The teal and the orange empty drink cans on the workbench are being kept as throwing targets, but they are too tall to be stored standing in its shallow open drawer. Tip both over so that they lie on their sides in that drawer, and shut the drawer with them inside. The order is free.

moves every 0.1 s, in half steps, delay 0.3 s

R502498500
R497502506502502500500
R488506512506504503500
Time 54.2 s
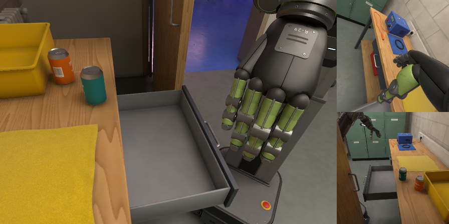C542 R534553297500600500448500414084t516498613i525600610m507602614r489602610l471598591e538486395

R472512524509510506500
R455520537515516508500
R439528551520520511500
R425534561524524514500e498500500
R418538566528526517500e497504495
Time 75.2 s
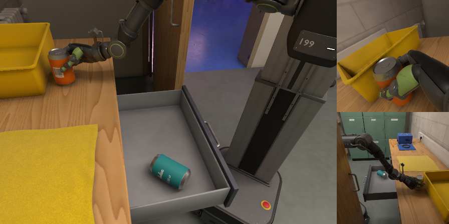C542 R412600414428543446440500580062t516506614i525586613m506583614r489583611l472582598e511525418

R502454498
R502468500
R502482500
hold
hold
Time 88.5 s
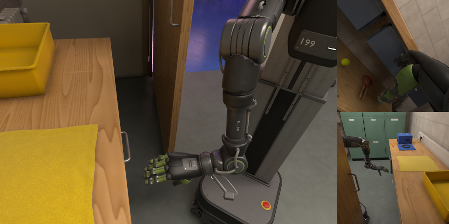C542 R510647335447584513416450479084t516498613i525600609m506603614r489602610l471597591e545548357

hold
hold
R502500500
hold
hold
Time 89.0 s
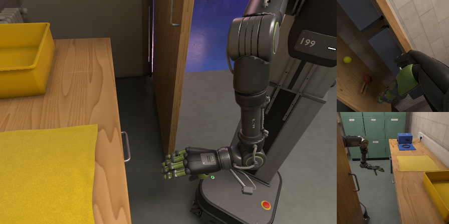C542 R515646336447584513416450479084t516498613i525600609m506602614r489602610l471597591e546548357

hold
hold
hold
hold
hold
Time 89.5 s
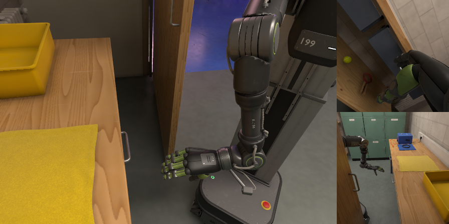C542 R515646336447584513416450479084t516498613i525600609m506602614r489602610l471597591e546548357

hold
hold
hold
hold
hold
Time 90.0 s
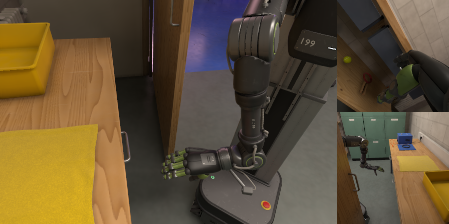C542 R515646336447584513416450479084t516498613i525600609m506602614r489602610l471597591e546548357

done
